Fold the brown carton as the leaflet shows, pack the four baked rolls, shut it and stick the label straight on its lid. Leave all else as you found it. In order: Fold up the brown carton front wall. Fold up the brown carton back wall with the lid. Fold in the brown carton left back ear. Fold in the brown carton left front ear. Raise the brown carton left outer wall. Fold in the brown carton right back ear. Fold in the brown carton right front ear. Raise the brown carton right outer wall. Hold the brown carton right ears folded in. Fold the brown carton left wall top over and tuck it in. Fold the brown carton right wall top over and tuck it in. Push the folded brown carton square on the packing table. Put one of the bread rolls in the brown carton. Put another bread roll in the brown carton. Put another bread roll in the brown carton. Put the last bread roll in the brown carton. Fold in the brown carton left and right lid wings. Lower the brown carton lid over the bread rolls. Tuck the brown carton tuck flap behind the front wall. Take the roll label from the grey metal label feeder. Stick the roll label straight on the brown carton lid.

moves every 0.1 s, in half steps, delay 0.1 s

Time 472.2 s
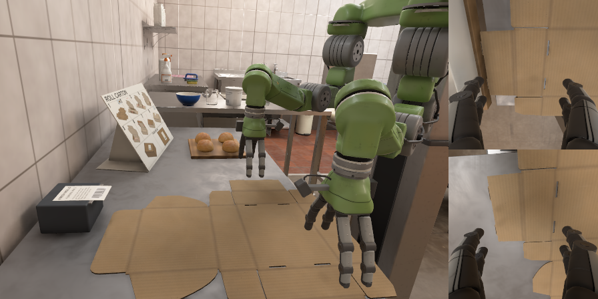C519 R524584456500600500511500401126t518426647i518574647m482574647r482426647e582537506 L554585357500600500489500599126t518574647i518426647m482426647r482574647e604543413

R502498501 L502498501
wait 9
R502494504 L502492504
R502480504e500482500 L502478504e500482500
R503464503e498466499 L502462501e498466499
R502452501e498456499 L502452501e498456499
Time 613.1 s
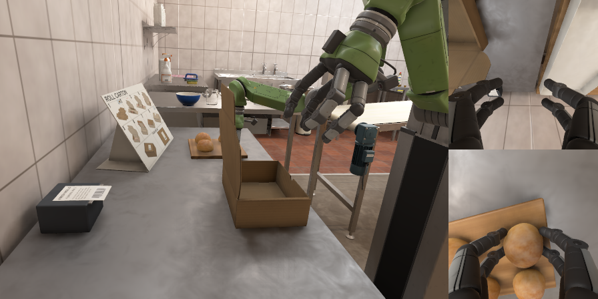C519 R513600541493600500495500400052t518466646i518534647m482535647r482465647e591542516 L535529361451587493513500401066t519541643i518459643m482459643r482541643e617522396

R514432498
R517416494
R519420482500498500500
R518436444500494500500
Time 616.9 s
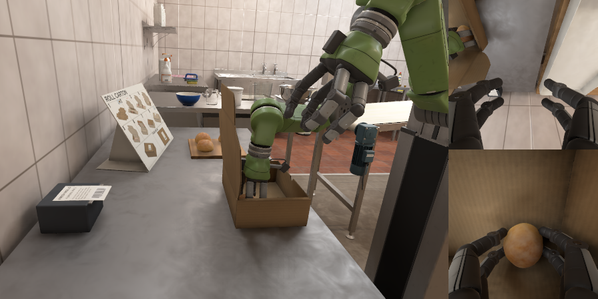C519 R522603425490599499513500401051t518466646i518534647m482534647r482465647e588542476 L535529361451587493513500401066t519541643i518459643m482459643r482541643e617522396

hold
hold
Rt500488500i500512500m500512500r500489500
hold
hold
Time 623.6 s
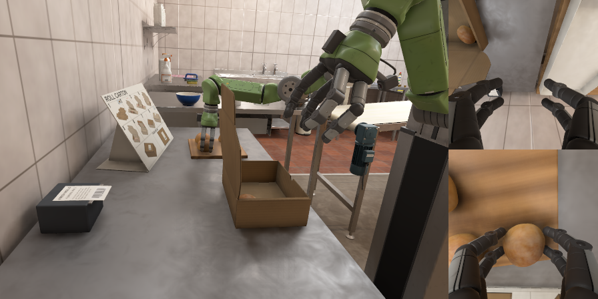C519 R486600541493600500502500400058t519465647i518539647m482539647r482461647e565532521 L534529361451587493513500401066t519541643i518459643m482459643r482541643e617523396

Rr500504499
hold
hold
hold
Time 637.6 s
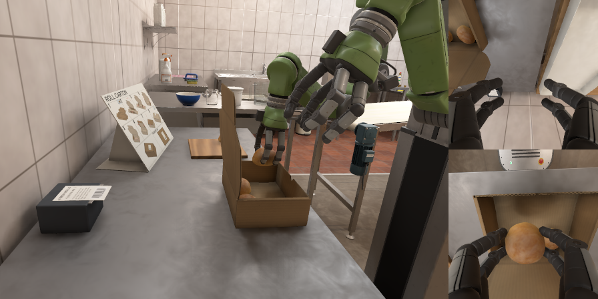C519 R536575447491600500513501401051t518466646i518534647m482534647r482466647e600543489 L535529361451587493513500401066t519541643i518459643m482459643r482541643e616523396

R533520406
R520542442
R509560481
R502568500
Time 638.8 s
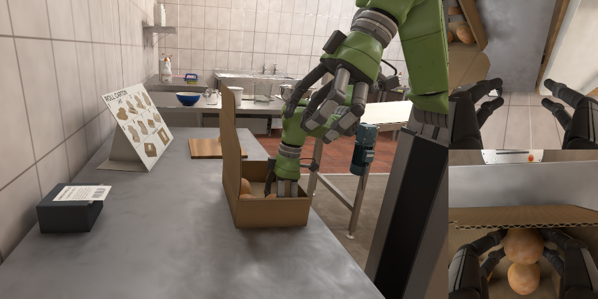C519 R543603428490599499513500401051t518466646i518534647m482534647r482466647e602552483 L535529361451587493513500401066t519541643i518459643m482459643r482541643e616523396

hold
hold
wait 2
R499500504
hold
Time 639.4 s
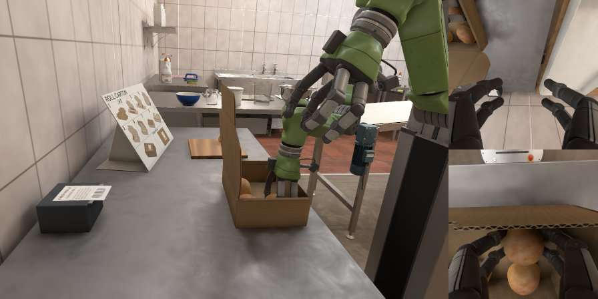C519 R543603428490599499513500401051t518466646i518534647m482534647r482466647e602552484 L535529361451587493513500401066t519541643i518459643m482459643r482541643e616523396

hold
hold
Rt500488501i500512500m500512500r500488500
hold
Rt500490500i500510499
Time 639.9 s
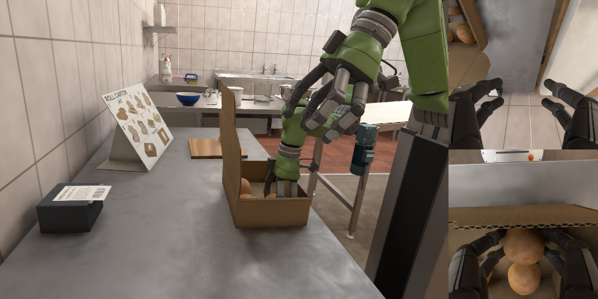C519 R542603428490599499513500401062t518461647i518539647m482539647r482461647e602552484 L535529361451587493513500401066t519541643i518459643m482459643r482541643e616523396

hold
hold
Ri500501500
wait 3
R502472502t500494500i500505500m500506500r500494500
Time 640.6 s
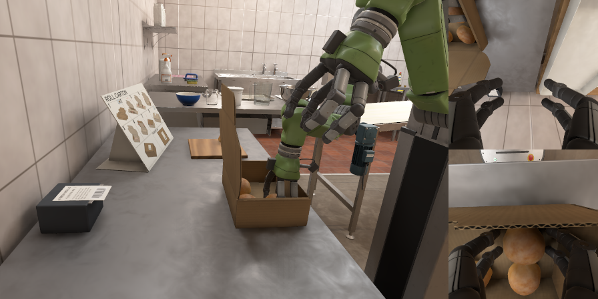C519 R542603428490599499513500401076t518454647i518546647m482546647r482455647e602552484 L535529361451587493513500401066t519541643i518459643m482459643r482541643e616523396

R502444502t500491500i500508500m500509500r500491500
R502428502t500493500
R502422502
R500410502
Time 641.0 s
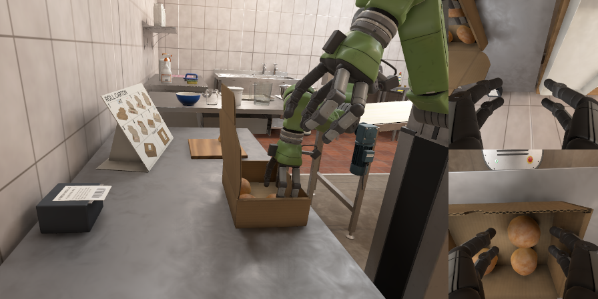C519 R542591428490599498513500401090t518446647i518553647m482554647r482447647e601550483 L535529361451587493513500401066t519541643i518459643m482459643r482541643e616523396

R499408510
R485440552
R468474601
R461494626500500498500
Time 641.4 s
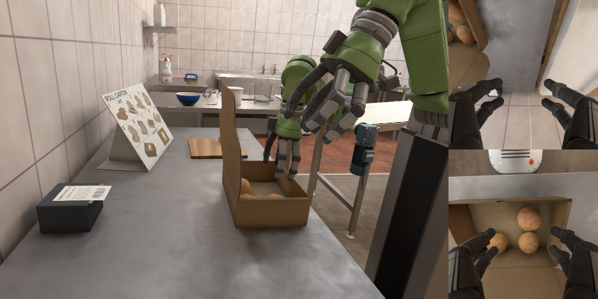C519 R540576435490599498513500401091t518446647i518554647m482554647r482446647e599544483 L535529361451587493513500401066t519541643i518459643m482459643r482541643e616523396

R460496630
R460496630502500498500
R461496628503498496500
R461496626
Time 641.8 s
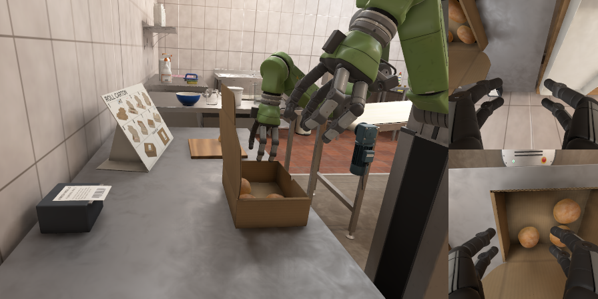C519 R531575463491600498513499401091t518446647i518554647m482554647r482446647e601544494 L535529361451587493513500401066t519541643i518459643m482459643r482541643e616523396

R463496626502500498500
R467498625504502499500
R472500621502506500500
R479504614502508500500
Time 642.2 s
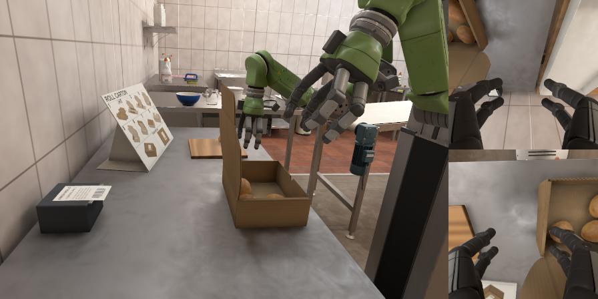C519 R523574489493600498513499401091t518446647i518554647m482554647r482446647e599541500 L535529361451587493513500401066t519541643i518459643m482459643r482541643e616523396

R486508607502510500500
R488510603502510500500
R490510602502512500500
R492508602502512500500
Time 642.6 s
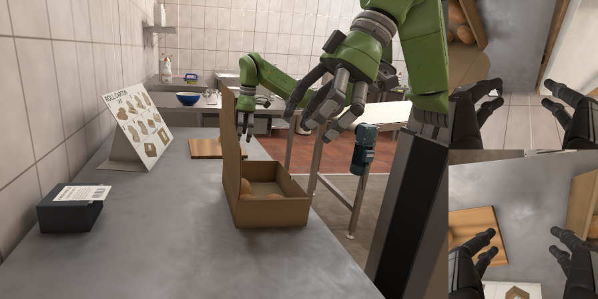C519 R520576512493600499506499400091t518446647i518554647m482554647r482446647e596541506 L535529361451587493513500401066t519541643i518459643m482459643r482541643e616523396

R492510602502512500500
R490510602502512500500
R493510600502514500500
R493508600502514500500
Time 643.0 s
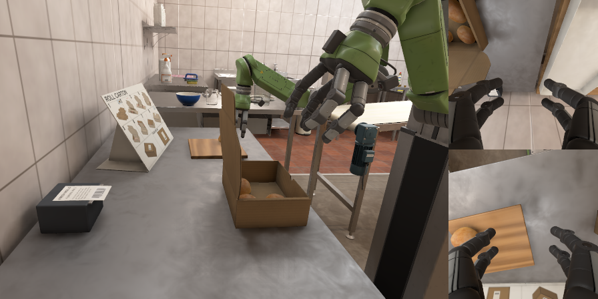C519 R517579534493600499497499400091t518446647i518554647m482554647r482446647e592541513 L535529361451587493513500401066t519541643i518459643m482459643r482541643e616523396

R493508600502512502500
R491508600502512502500
R493510600502512500500
R493508600502512500500
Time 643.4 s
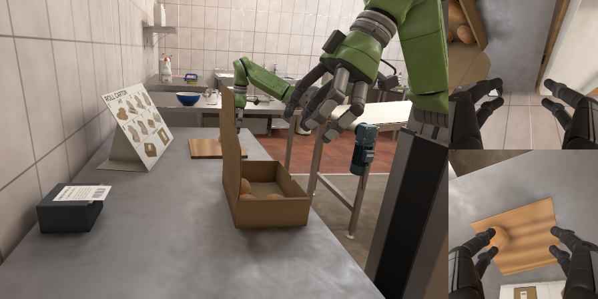C519 R515581555493600500487499401091t518446647i518554647m482554647r482446647e587540521 L535529361451587493513500401066t519541643i518459643m482459643r482541643e616523396

R491508594502512500500
R496504558
hold
R502498498
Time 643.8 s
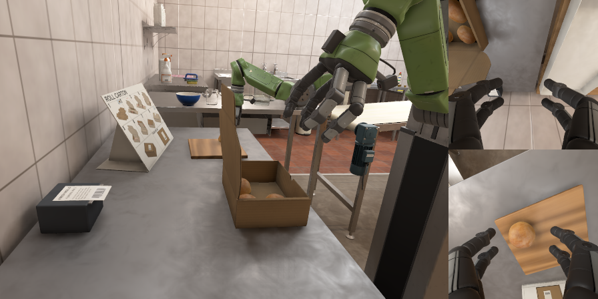C519 R514583572494600501481500402091t518446647i518554647m482554647r482446647e582537531 L534529362451587493513500401066t519541643i518459643m482459643r482541643e616523396

hold
R500500498
R491520505
R485540510500502502500
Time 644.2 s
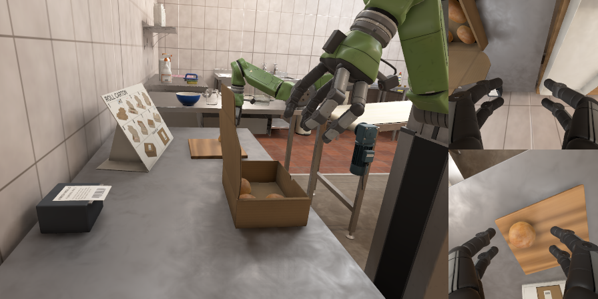C519 R514583571493600502481500402091t518446647i518554647m482554647r482446647e582537530 L535529361451587493513500401066t519541643i518459643m482459643r482541643e617523396

R485544510
R489540507
R494536503
R496532501
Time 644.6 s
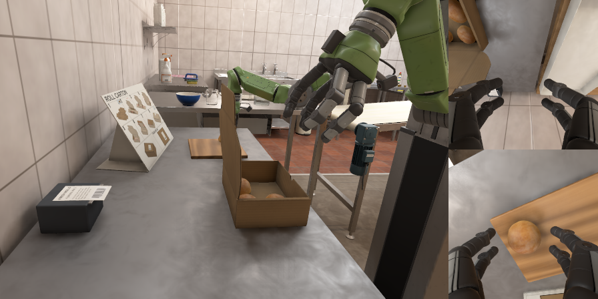C519 R510593574493600501480500402091t518446647i518554647m482554647r482446647e580538532 L534529362451587493513500401066t519541643i518459643m482459643r482541643e616523396

R496532499
R496530499
R498518500
R500504500
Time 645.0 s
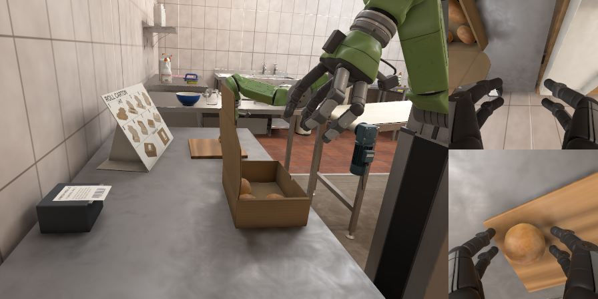C519 R509599574493600501480500402091t518446647i518554647m482554647r482446647e579539532 L535529361451587493513500401066t519541643i518459643m482459643r482541643e617523396

hold
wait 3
R502498498
R503498496
hold
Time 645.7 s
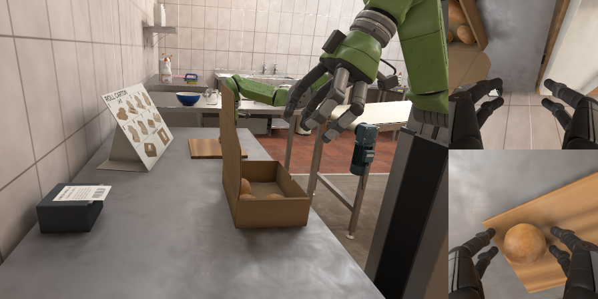C519 R509600574493600501480500402091t518446647i518554647m482554647r482446647e579540532 L535529361451587493513500401066t519541643i518459643m482459643r482541643e617523396

hold
hold
Rt500523500i500483500m500483500r500517500
hold
Ri500483500m500483500r500517500
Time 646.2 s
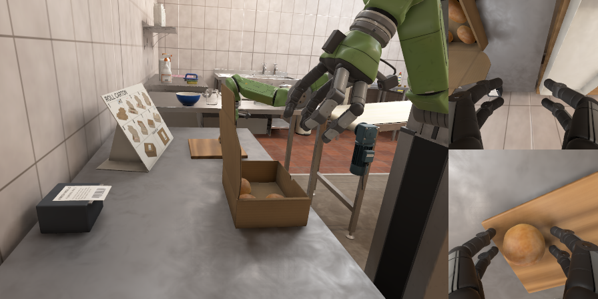C519 R509600573493600501480500402084t518451647i518551647m482551647r482449647e579540532 L534529361451587493513500401066t519541643i518459643m482459643r482541643e616523396

Ri500489500m500488500r500511500
hold
hold
Rm500496499
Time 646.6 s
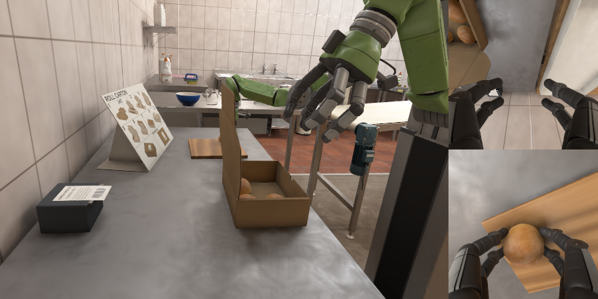C519 R509600573493600501480500402049t518468647i518533647m482535647r482465647e579540532 L534529361451587493513500401066t519541643i518459643m482459643r482541643e616523396

Rr500503499
hold
hold
R508464497
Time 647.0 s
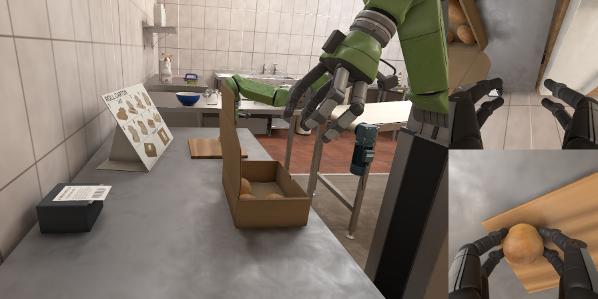C519 R509600573493600501480500402048t518468647i518532647m482533647r482467647e579540532 L534529361451587493513500401066t519541643i518459643m482459643r482541643e616523396

R515430496
R519414491
R521418477500498500500
R519440436500492498500
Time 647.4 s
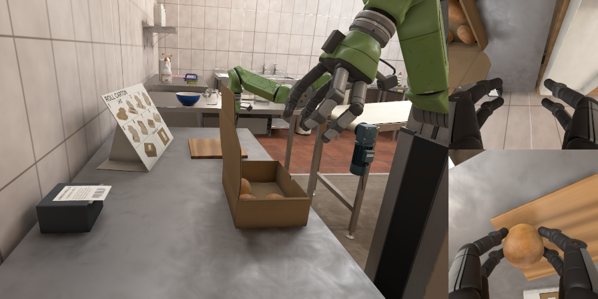C519 R511589573492600502480500402048t518468647i518532647m482533647r482467647e581538531 L534529361451587493513500401066t519541643i518459643m482459643r482541643e617523396

R516466395498488498500
R517480373498486498500
R516486365500484500500
R516488365500484500500
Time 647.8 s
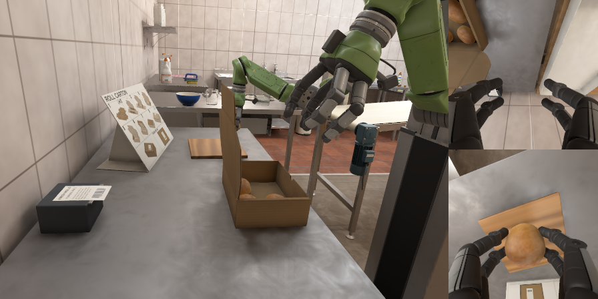C519 R514580557492600501486500401048t518468647i518532647m482533647r482467647e586540522 L535529361451587493513500401066t519541643i518459643m482459643r482541643e616523396

R518488365498484498500
R518488365496484497500
R516490365496484499500
R516490365498484500500
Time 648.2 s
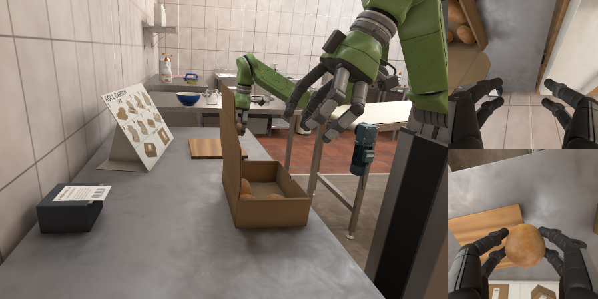C519 R518577525492600501499501400048t518468647i518532647m482533647r482467647e593542511 L535529361451587493513500401066t519541643i518459643m482459643r482541643e616523396

R518490367498484500500
R524490370498488500500
R529494375498490500500
R538498380
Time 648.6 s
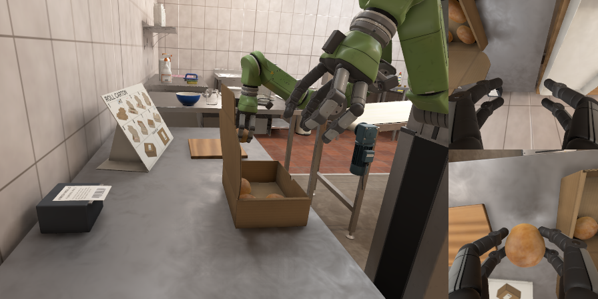C519 R521575497492600500510501400048t518468647i518532647m482533647r482468647e597543503 L534529361451587493513500401066t519541643i518459643m482459643r482541643e616523396

R546502385498496502500
R551504390
R553506394498500502500
R550514400498500502500
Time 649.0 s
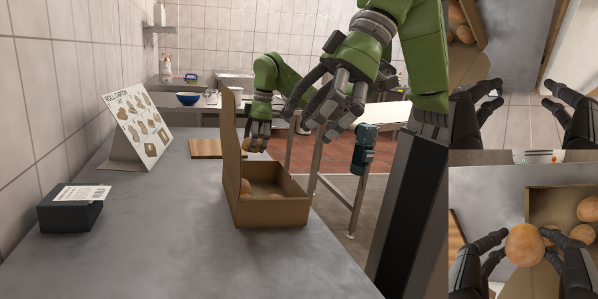C519 R530575472491600500513501401048t518469647i518532647m482533647r482468647e601545497 L535529361451587493513500401066t519541643i518459643m482459643r482541643e616523396

R542524413498500502500
R527544447498500502500
R511562481
R502568500
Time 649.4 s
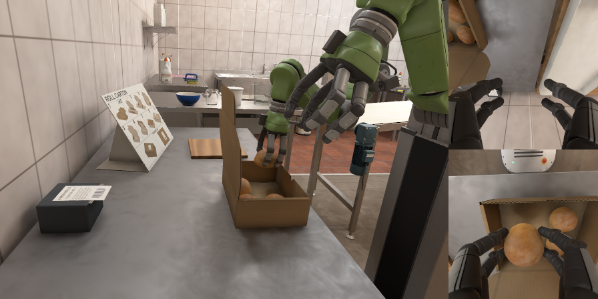C519 R538581454489599500513501401048t518469647i518532647m482533647r482468647e604549493 L535529361451587493513500401066t519541643i518459643m482459643r482541643e616523396

R501564504
R501556504
R502548502
R502544500
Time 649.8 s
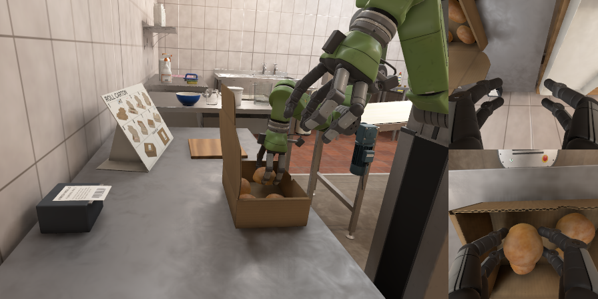C519 R538595454489599499513501401048t518469647i518532647m482533647r482468647e607555495 L534529361451587493513500401066t519541643i518459643m482459643r482541643e616523396

R502540500
R502526502
hold
hold
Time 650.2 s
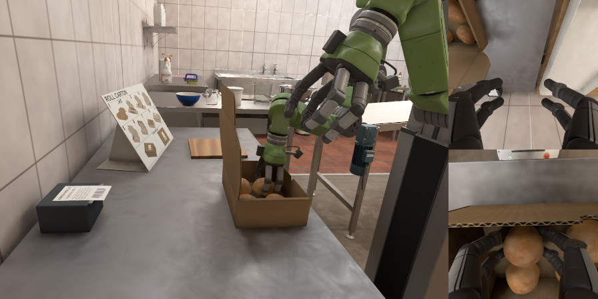C519 R538603454489599499513501401048t518469647i518532647m482533647r482468647e608556496 L535529361451587493513500401066t519541643i518459643m482459643r482541643e616523396

hold
hold
hold
R502500502
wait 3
Rt500485500i500514500m500513500r500486500
hold
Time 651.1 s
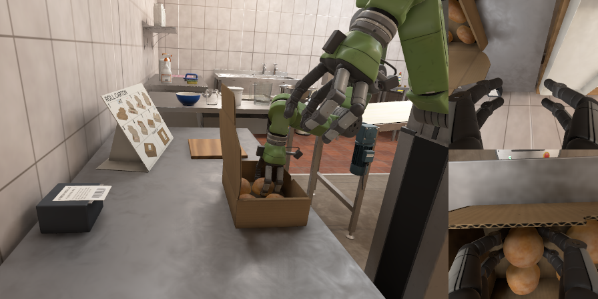C519 R538603455489599499513500401047t518469647i518532647m482533647r482468647e609556496 L535529361451587493513500401066t519541643i518459643m482459643r482541643e616523396

hold
hold
Rt500499500
hold
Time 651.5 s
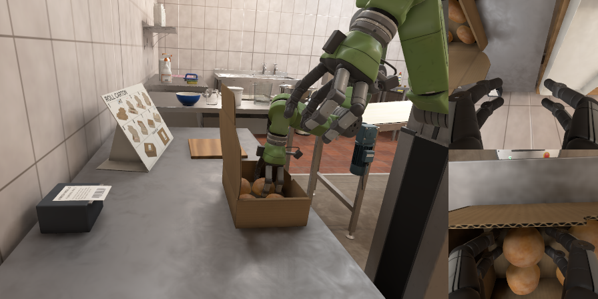C519 R538603455489599499513501401076t518454647i518546647m482545647r482454647e609556496 L535529361451587493513500401066t519541643i518459643m482459643r482541643e616523396

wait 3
R501472504
R503444506
R503428504498500500500
R501422504
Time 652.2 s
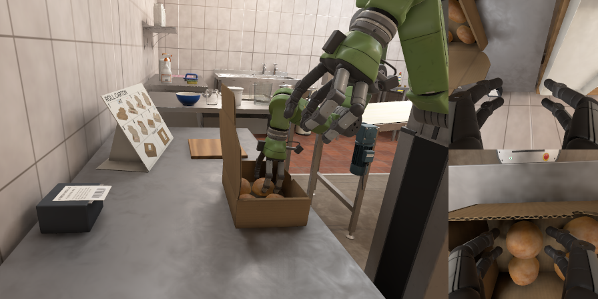C519 R538598455489599499513500401076t518454647i518546647m482545647r482454647e608556496 L534529361451587493513500401066t519541643i518459643m482459643r482541643e616523396

R501410504500500498500
R501404506
R501420524499500504500
R500440546499500508500
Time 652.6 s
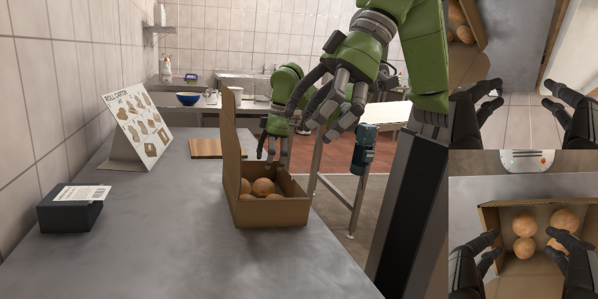C519 R539582456489599498513500401076t518454647i518546647m482545647r482454647e605549494 L535529361451587493513500401066t519541643i518459643m482459643r482541643e616523396

R502450559499500510500
R502452563501500510500
R500452561501500510500
R501456555499500510500
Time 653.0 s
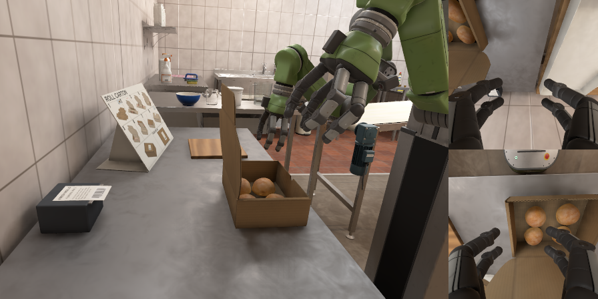C519 R538569465483599497513499401076t518454647i518546647m482545647r482454647e609545498 L535529361451587493513500401066t519541643i518459643m482459643r482541643e616523396

R501472534499502506500
hold
R500500502502500500500
hold
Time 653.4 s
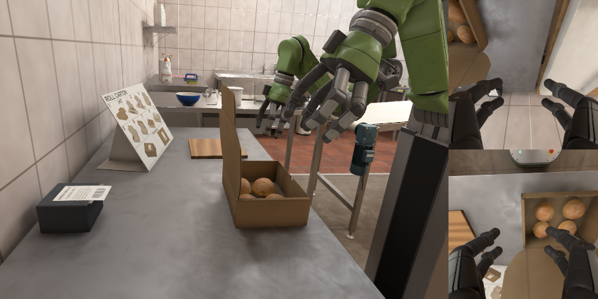C519 R538561475478597496513499401076t518454647i518546647m482545647r482454647e611543501 L535529361451587493513500401066t519541643i518459643m482459643r482541643e616523396

R498496502502496500500t500503499i500498499m500497498r500503499 L501502508498504500500t500498497i500503496m500503496r500498496
R478476513509472507500t500508493i500492492m500492491r500508492e492480499 L498518544489526494500t500494492i500509489m500509489r500492489e494522511
R456458528514446514500t500511488i500488486m500487484r500512486 L493536584477550489500t500489489i500512489m500512489r500489489e499530522
R445450535518432517500t500512486i500488486m500489487r500512486 L488546603472562486500t500490491i500510492m500511492r500489492
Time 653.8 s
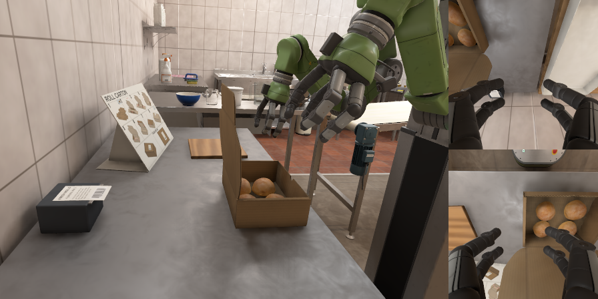C519 R537560475477597497516501401073t518456646i518544646m482543646r482456646e610541500 L534529363452587493510498401062t519540641i518461640m482461641r482539641e616525397

R441448534518430515500t500509490i500490491m500490492r500510491 L488546605472564484500i500503497m500503497r500497497
R440452528513430510500t500506495i500497496m500497498r500503496 L481540594478568483500t500497498i500503499m500502499r500498499
R439458520510428503500i500498499m500496500r500503499 L473532577484570482500t500499500m500501499r500498499
R438466512505428495500t500503500i500498500m500498500r500503500 L461518551494572481500t500502505i500510497m500510497r500490497
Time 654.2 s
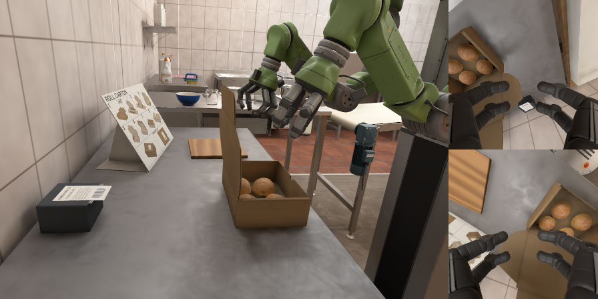C519 R523549482469595494566517426042t518471631i518529631m482528631r482471631e603534500 L531540386460592497458479412040t519528631i518472631m482472631r482529631e615529402

R437472506500430488500t500498504i500490497m500491497r500509497 L450504528501572478500t500501502i500501500m500501500r500498500
R436478499496430481500t500498502i500498500m500499500r500502500 L443494506507570475500t500498499
R438484494495432477500t500501498m500501500 L440490498512568473500r500504501
R443486492493438475500t500503497i500503501 L440486494513564476500
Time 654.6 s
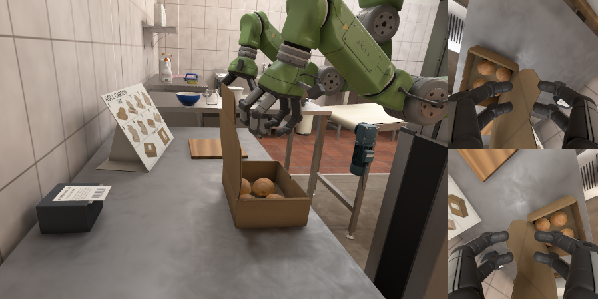C519 R509543483485597482595510471037t518471634i518523630m482523630r482477629e586520501 L521543394479597513416489447037t519528633i518475630m482475630r482524630e600519400

R448486493493444475500 L446484493513558478500
R466488495496460483500r500499500 L465486493508542485500
R488492496499482494500 L488490496
Re494490499 L504494499e494502499
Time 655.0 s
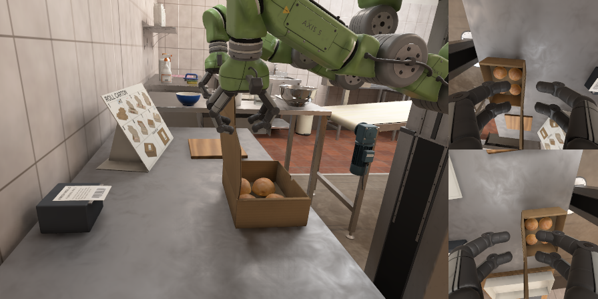C519 R499541482509597477599492508037t518473631i518526631m482526630r482474631e567500501 L511541394503597524402507484036t519526631i518474631m482473631r482527631e580501395

R510494499500500502500 L510494499500498502500
hold
hold
hold
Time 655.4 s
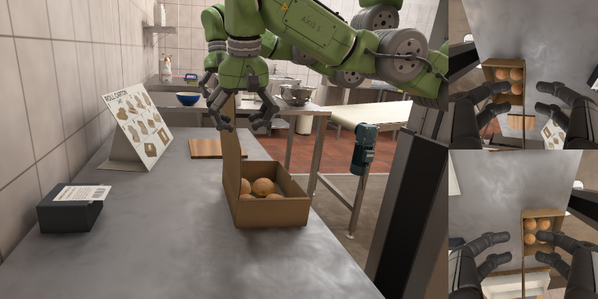C519 R499540482511597477599491512037t518474631i518526631m482526630r482474630e567499501 L510540393505597525401508488036t519526631i518474631m482473631r482527631e580501394

hold
hold
R504498499 L502498500
hold
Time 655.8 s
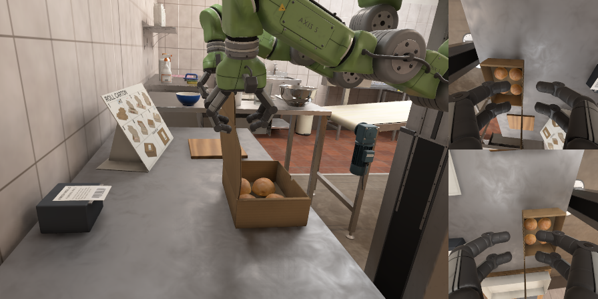C519 R498541482511597477599491512037t518474631i518526631m482526630r482474630e566499501 L510540393505597525401508487036t519526631i518474631m482473631r482527631e580501394

hold
hold
R502504500t500501500i500499500 L502504500t500498500i500501500m500501500
R505524495504500503500t500505500i500495500m500495500r500505500 L505524507496500499500t500494499i500505500m500505500r500495500e501514506
